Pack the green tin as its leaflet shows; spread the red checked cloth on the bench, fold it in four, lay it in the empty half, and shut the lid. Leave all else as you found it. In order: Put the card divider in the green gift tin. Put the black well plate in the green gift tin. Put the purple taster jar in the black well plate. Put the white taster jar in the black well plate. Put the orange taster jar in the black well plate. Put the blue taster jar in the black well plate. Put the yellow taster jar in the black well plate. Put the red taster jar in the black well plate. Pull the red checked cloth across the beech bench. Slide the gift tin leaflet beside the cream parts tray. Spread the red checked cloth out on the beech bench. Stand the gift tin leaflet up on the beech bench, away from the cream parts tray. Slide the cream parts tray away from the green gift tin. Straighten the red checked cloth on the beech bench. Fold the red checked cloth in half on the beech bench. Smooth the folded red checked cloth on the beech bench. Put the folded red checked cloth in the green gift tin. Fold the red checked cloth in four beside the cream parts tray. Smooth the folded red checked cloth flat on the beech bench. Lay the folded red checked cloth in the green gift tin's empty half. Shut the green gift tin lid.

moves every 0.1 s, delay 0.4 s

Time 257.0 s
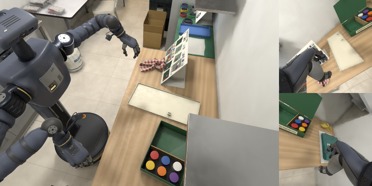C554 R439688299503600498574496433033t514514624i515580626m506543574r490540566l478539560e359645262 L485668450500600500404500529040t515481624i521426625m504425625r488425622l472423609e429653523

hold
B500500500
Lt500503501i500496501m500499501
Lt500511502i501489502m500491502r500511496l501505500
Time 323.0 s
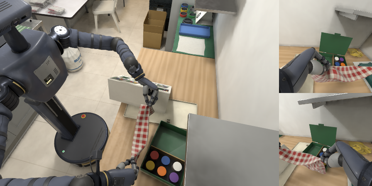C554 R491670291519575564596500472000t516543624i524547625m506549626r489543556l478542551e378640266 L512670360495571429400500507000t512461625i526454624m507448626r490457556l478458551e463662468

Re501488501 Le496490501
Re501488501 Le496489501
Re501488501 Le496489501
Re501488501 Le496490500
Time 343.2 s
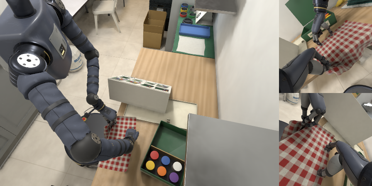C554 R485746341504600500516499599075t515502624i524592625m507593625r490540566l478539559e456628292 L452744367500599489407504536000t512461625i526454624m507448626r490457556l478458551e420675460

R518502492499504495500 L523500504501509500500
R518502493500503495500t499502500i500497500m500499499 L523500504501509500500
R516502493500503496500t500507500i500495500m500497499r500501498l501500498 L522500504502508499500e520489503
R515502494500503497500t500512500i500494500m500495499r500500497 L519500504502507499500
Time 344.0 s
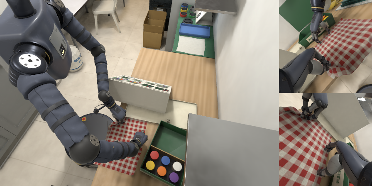C554 R500746336515599497527499596072t516503625i524589625m506590625r490540565l479539558e455630292 L467744371500600493416504555000t512461625i526454624m507448626r490457556l478458551e431669462

Rt499500500m500499500r500500502
Rl500500502
L501501500
Rr500500501 Lt507469486i494510495
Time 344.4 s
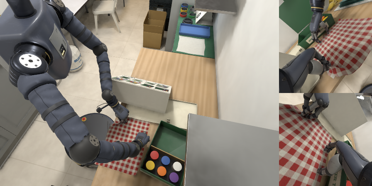C554 R502746335517599496529499596066t517506625i524586625m506589625r490540562l479540556e455631292 L470744371500600493419504558000t512461625i526454624m507448626r490457556l478458551e435667463

L499502501t505481492i496501499m499506495r500501502l500500501
L497503501t504505499i499485502m499488499r500501504l500501503
L496504501t503520500i499475501m499484499r500502505l501502505
L496504502t503523500i500478500m499480499r500501504l500501504
L496502502t501517500i499485499m500487500
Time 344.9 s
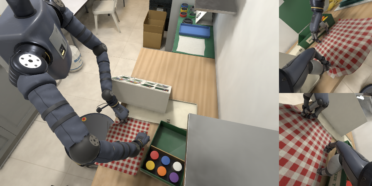C554 R502746335517599496529499596066t517506625i524585625m506588625r490540564l478540558e455631292 L470744371500600493419504558000t512461625i525454624m507448626r490457556l478458551e435667463

Rr500500501 L496501502t500506499r500500502l500500502
L496500501t500501500r500500502
L496500501r500500502l501500502
L497500501r500500502
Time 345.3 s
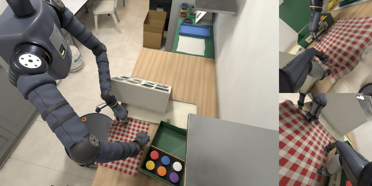C554 R502746335517599496529499596066t517506625i524585625m506588625r490540564l478540558e455631292 L468745372500600493419504558034t515478625i524430626m506429625r490459562l478460556e433668463

L497501502
L497501501l500501501
R500501499 L497498501r500501501
R498493499 L498489501
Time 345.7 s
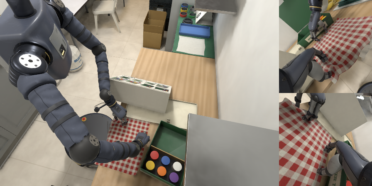C554 R502746335517599496529499596066t517506625i524585625m506588625r490540565l478540558e455631292 L466745373500600493419504558041t515481624i523426625m506425625r490459564l478460558e432668464

R496484500 L500479501e508493508
R493476501t499496500i500507500m500504500r500500501l500500501 L500467501e513490510
R491473502 L500459502e514489512
R490470502500500502500i500505500 L501452504e514487513
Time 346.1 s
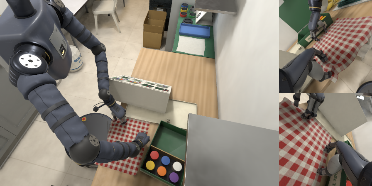C554 R502745335517599496529499596066t516506625i524585625m506588625r490540565l478540558e454631292 L464744374500600493419504558040t515481624i523426625m506425625r490460566l478461559e432669466

R489468500500501504500l501499501 L501447505e516484513
R489466499500501505500 L501446507e517483513
R488466497499502505500 L502448508
R489471497499502505500 L501457509
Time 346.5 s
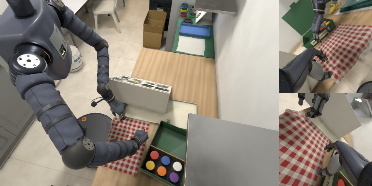C554 R499735335517599497529498596074t515503625i524591625m506591625r490540566l478540559e453623287 L465729374500600493418504558040t515481624i523426625m506425625r490460566l478461559e436666470

R490476498499501505500 L501466510500500501500
R492479499499500504500 L501471510
R492478498500501504500 L501470513500501501500e509485513
R491475498500501505500e478492485 L501466518499501502500e509482519
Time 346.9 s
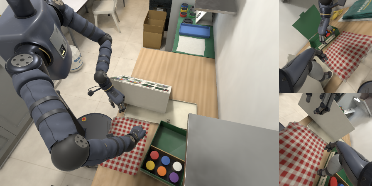C554 R494721334511599496531501595075t515502625i524592625m506592625r490540566l479539560e453608283 L465707377500600493419504558040t515481624i523426625m506425625r490460566l478461559e442659476

R490472497499501506500e475493485 L502464524e507481525
R490474497498502505500e477493488 L502463531498500502500e503480531
R492478498499502504500e482495491 L501462537497501503500e499477539
R495488499e490498495 L502464542497501504500e494474544
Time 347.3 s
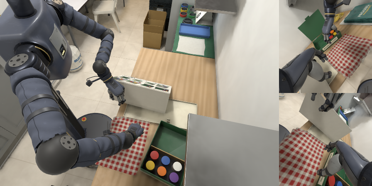C554 R490711334505600495532503595075t515502625i524592625m506592625r490540566l479539560e449601280 L465693382499600493419503559040t515481624i523426625m506425625r490460566l478461559e446654481

R499496500e497500499 L503467545497501504500
L503470547497501504500
L503473548497502504500
L503476550496502505500
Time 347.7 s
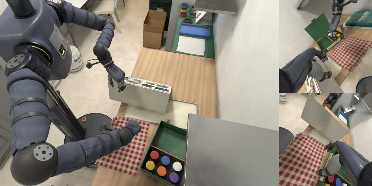C554 R486701332498600494534506594075t515502625i524592625m506592625r490540566l479539560e439598274 L466677396495599489419503559040t515481624i523426625m506425625r490460566l478461559e447645494

R499499500499500500500 L504478552496501505500
L504481553496501504500
R500500501 L505484553496502504500
L505488554496502505500
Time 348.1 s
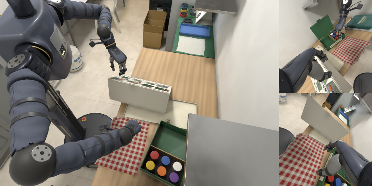C554 R486701332498600494533506594075t515502625i524592625m506592625r490540566l479539560e438598274 L467665416490598485420501561040t515481624i523426625m506425625r490460566l478461559e439633515

L506490555495501505500
L506492555495501504500
L506493555495502504500
L506494555495502504500
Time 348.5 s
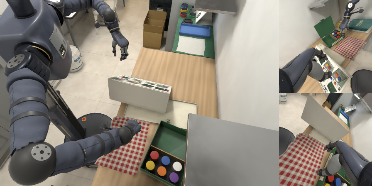C554 R486701333498600493533507594075t515502625i524592625m506592625r490540566l479539560e438597274 L468657439483596479422500562040t515481624i523426625m506425625r490460566l478461559e421621532

L506495555495502505500
L506495555496502505500
L506494555496502504500
L506494554495502504500e496494501
